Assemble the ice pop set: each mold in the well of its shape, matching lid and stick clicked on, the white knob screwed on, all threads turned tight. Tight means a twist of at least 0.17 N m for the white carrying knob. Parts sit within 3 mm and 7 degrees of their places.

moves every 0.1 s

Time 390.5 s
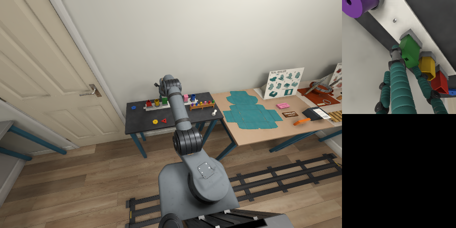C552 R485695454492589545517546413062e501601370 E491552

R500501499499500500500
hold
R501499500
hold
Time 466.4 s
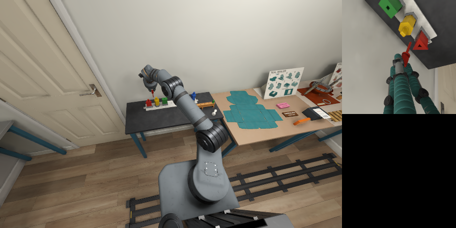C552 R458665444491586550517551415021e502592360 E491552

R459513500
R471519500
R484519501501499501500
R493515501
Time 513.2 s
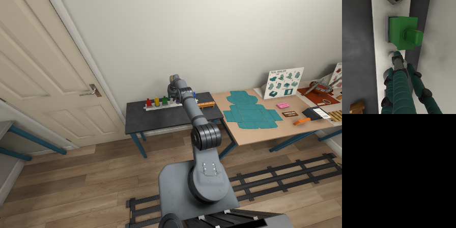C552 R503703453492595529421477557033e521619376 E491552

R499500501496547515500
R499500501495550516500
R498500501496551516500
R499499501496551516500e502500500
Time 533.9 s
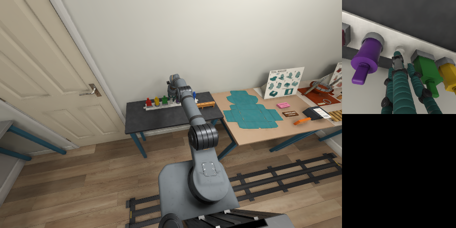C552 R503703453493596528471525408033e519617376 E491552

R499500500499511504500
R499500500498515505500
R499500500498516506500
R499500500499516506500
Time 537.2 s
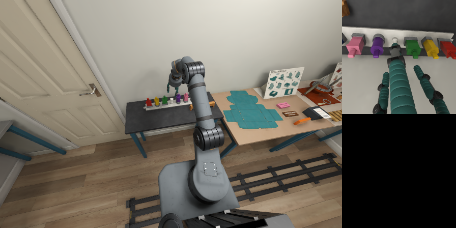C552 R506667439492595529446520418070e525575365 E491552

hold
hold
hold
hold
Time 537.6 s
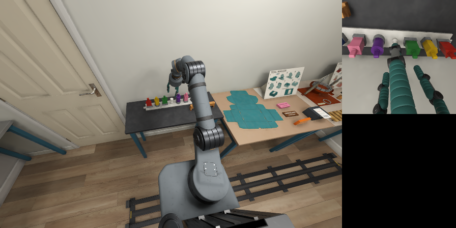C552 R507666438492596529446520418070e525574364 E491552

hold
hold
hold
R500500500
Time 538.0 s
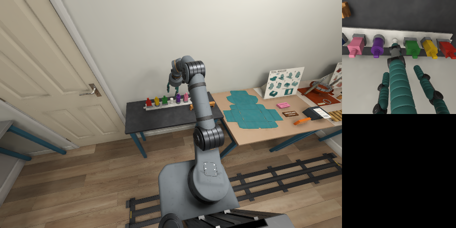C552 R507666438492596528446520418070e525574364 E491552

hold
hold
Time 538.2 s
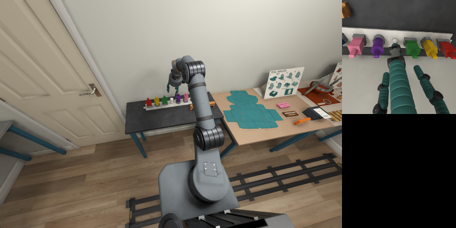C552 R507666438492596528446520418070e525574364 E491552

hold
hold
hold
hold
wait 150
done
